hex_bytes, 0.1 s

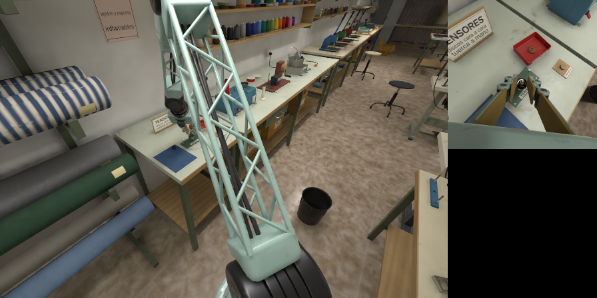R -205 642 982, 5 86 51, 100 0 -9, 30. Camera 1607, 0 62 78, 100 0 0

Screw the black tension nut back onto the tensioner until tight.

8358007A8800800800D50
